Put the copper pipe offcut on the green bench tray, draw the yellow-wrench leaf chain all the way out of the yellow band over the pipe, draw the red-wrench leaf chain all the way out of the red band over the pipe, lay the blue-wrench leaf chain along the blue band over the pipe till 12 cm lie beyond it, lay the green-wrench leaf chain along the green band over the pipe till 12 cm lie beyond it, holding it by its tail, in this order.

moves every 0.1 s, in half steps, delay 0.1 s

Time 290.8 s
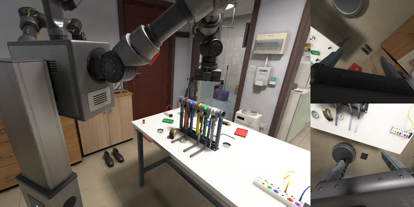C519 R561557423500600500591500458110e544461368 L370539541500600500409500542110e317460510

hold
B501500497
B504500491
B508500481
R502502500 B512500470
B516499461
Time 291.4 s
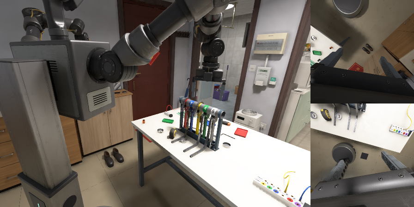C519 R562557419500600500589500455110e544461366 L376539544500600500411500545110e320460514

R504502500 L506500502 B520499452
B523499444
B525499439
R500500498 L502500500 B528498431
B530498426
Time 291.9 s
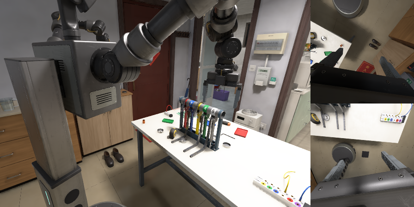C519 R569557398500600500579500438110e540461350 L411539557500600500421500562110e348460536

B532498423
B534497419
R502502498 B534497417
B534497416
B534497419
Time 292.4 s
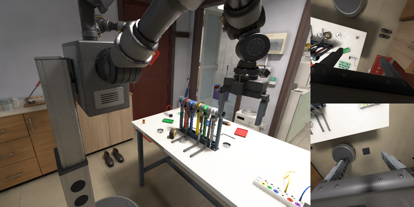C519 R570557364500600500557500418110e529461327 L467539562500600500443500582110e399460561

B533497420
B533497422
B531498426
B528498433
R500500500 B525498439
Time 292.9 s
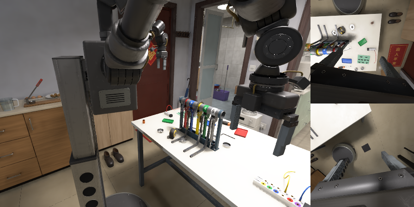C519 R562557332500600500532500405110e512462308 L519539552500600500468500595110e455460570

B523498445
R498498500 B519499453
B516499462
L496500502 B512499471
R498498504 B508499479
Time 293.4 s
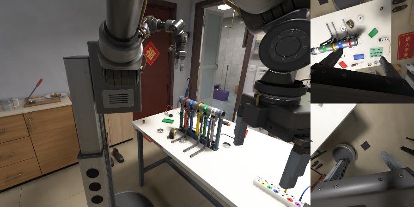C519 R553557315500600500514500401110e499462300 L549539539500600500486500599110e492460567

B504499490
R498498502 L494498502
hold
L498500502
hold
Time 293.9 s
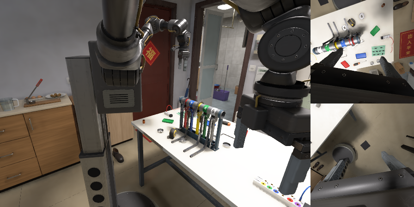C519 R552557313500600500512500401110e497461298 L553539537500600500488500599110e499460566

hold
hold
hold
hold
hold
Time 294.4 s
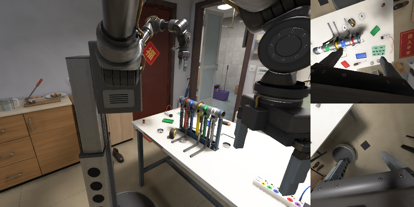C519 R552557312500600500512500401110e496461298 L553539537500600500488500599110e499460566

hold
L488518504500504502460 B500500500
L472538509500510504460
L452562513500516506460
L440576519498520506500
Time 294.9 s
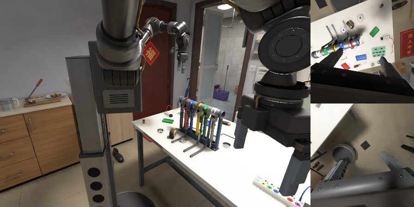C519 R552557312500600500512500401110e496461298 L549544538498600500493500600103e498462568

L433588522498524508460e481548542
L433588522500524508464e485546536
L434588520500524508500e489548534
L434588518500524508500e491556534
L432588518502524508500e493572538
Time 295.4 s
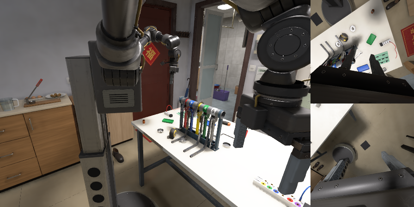C519 R552557313500600500512500401110e496461298 L532567543491600501514500599046e495475579

L432588520502524508500
L433590522502524508500
L433590522502524508500
L432588520502522508500e491574524
L432588520502524506500e486576520
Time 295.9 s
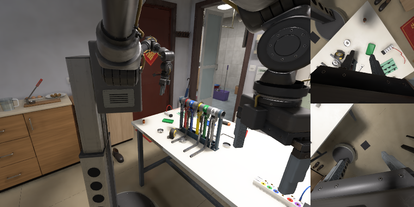C519 R552557313500600500512500401110e496461298 L515591549485599506536500593046e493492587

L434588520504524506500e488576518
L432588520504524506500e490576512
L430590520504524508500e488574512
Re502500500 L432588520504524506500e484574508
L434586520504522506500e474578507
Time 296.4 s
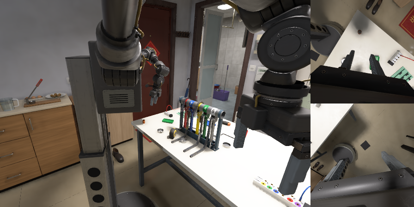C519 R552557313500600500512500401110e496461298 L497615554480597513555500583046e490512591

L434588520504522506500e472576505
L434586520506522506500e472574503
L438580518506522504500e472568499
L452562515504518504500e472550501
L466542511502512502500
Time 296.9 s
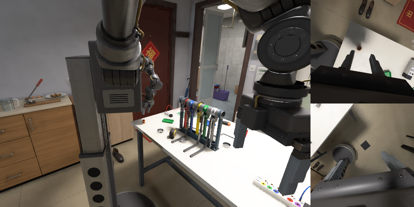C519 R552557313500600500512500401110e496461298 L481637559479595521571500571046e484532592

L482520504
L494506500500502500500
hold
hold
L500522498
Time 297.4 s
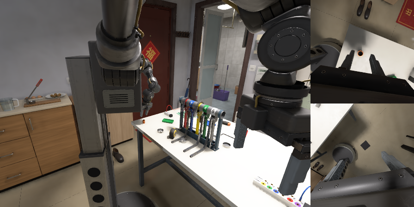C519 R552557313500600500512500401110e496461298 L477641561479595523574500568046e482536592

L498546498e502532492
L498560498
L500558498
L500546498
L500528496
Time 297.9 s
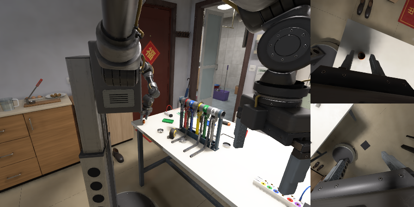C519 R552557313500600500512500401110e496461298 L477653560479595523573500568046e483543590

L500514498
hold
hold
hold
L500498500500500500460
L500498500500500500460
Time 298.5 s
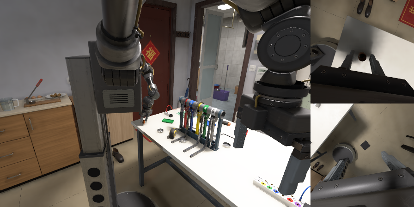C519 R552557313500600500512500401110e496461298 L477656560479595523573500568046e484546589

L500500500500500500460
L500500500500500500460
L500500500500500500471
hold
hold
hold
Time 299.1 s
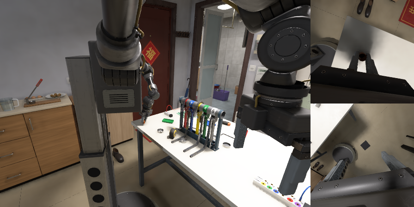C519 R552557313500600500512500401110e496461298 L477656560479595523573500568021e484546589

L502478500
L506458500500502500500
L528452503500508500500
L556458509500516500500
L586474514500522500500
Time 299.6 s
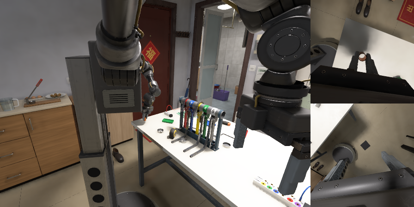C519 R552557313500600500512500401110e496461298 L481648560480595523576500565021e483542590

L606488515500528500500
L614496517500530500500e564492480
L618498517502532500500
L618500517502532500500
L612502517500532500500
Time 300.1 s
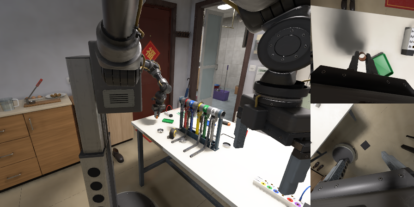C519 R552557313500600500512500401110e496461298 L509645564486595528590500543021e496539586

L606510517500530498500
L594520514500526498500
L562532508500516498500
L532538505500508500500
L508532502
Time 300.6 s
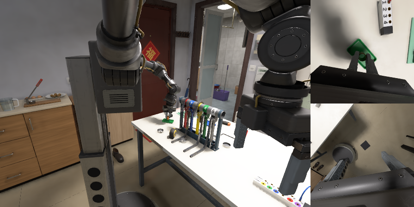C519 R552557313500600500512500401110e496461298 L532651567492595530597501523021e508541580

L502522500
L498514500500500498500
hold
hold
L498500500500500500514
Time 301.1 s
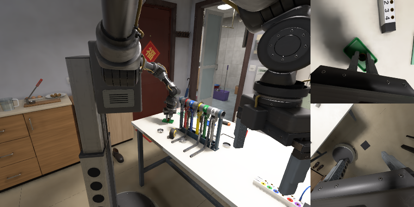C519 R552557313500600500512500401110e496461298 L533655567493595530598500522021e509545578

Le506496498
hold
hold
hold
hold
L500478502
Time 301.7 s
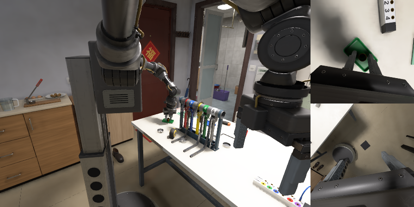C519 R552557313500600500512500401110e496461298 L533655567493595530598500522035e509544578

L500452502
L500422500500504500500
L500402500498506500500
L500390502496510500500
L500386502494512500500e471424527
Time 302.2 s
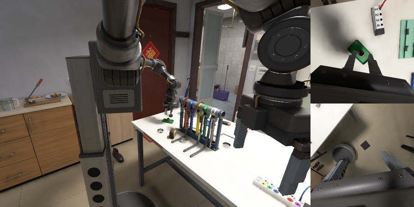C519 R552557313500600500512500401110e496461298 L533637567495596529598500519035e506536583

L500386500492514500500e471418523
Re500500500 L500388500492516500500e468416519
L500388500492518500500e464418515
L502388498492520500500e460424513
L506388490490522500500e464424507
